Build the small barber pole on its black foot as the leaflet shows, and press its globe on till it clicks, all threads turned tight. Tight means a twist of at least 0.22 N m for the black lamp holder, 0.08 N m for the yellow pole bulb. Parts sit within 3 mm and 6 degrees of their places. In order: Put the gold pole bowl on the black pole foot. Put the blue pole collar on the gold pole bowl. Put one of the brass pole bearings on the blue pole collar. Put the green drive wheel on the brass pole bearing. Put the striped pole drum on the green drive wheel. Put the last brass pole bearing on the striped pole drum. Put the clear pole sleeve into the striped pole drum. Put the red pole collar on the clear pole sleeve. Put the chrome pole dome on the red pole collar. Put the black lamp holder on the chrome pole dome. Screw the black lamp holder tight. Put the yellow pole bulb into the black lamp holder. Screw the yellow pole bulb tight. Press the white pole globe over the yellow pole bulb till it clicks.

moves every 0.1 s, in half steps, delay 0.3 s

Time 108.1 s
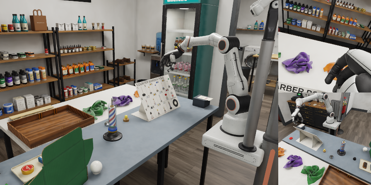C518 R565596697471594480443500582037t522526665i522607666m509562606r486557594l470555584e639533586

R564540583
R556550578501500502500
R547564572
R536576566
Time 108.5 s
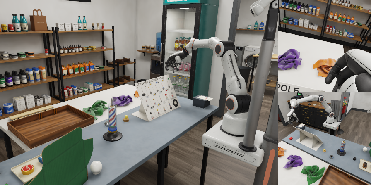C518 R577602714471593478443501582037t522526665i522607666m509562606r486557594l470555584e640542602

R525586559501502502500
R518594551
R510598545500500500500
R503600539
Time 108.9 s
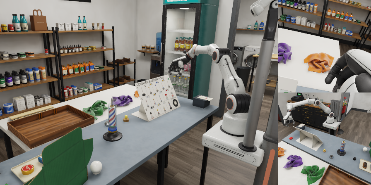C518 R585621730470593478442501582037t522526665i522607666m509562606r486557594l470555584e642556616

R498604537
R494602532503502501500
R493600528
R491590522
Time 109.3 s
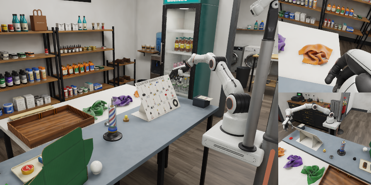C518 R586640738470593477442502581037t522526665i522607666m509562606r486557594l470555584e642572627

R491568516
R493538509503502501500
R496514501
hold
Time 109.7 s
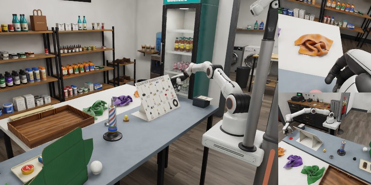C518 R585660744470593477442501581037t522526665i522607666m509562606r486557594l470555584e641586633

hold
R499498498500500500500
hold
hold
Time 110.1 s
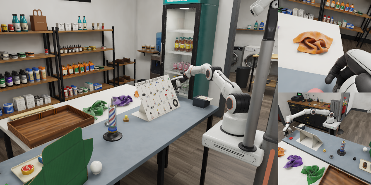C518 R584662744469592478443500582037t522526665i522607666m509562606r486557594l470555584e641587633

hold
hold
R499496496
R496496495
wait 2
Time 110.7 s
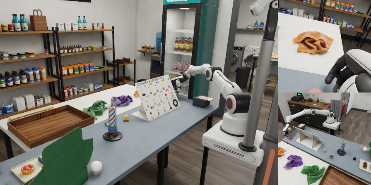C518 R584662744469592477442501582037t522526665i522607666m509562606r486557594l470555584e641588633

hold
R494516494
R488536491
R486546490
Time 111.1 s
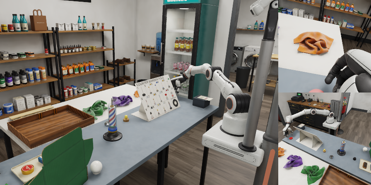C518 R584662744469592477442501582037t522526665i522607666m509562606r486557594l470555584e641587633

R488538491
R491530493
R495524493t501503495i501497495
R498516494t502508490i502491490
